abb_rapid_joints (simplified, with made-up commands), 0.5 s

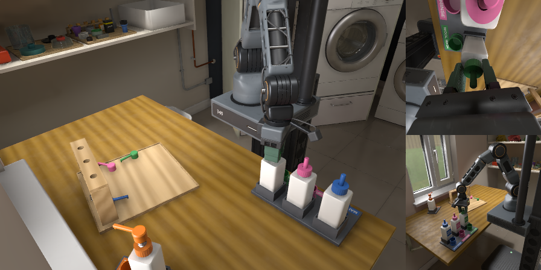R joints -51 22 115 0 42 -60, 311 317 162, -1 0 -100, 93 36 -1, 36. Torso joints 535. Base. Camera 849 693 647, -51 -66 -55, -77 64 -5
MoveAbsJ [-51.4,22.4,115.4,0.4,42.5,-59.8], v10, fine, tool0;
g_MoveTo 35.7;
Set_torso [535.5];
Set_base [0.0,0.0,0.0];

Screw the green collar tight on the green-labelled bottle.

MoveAbsJ [-51.3,22.6,115.1,0.4,42.4,-41.8], v10, fine, tool0;
g_MoveTo 27.3;
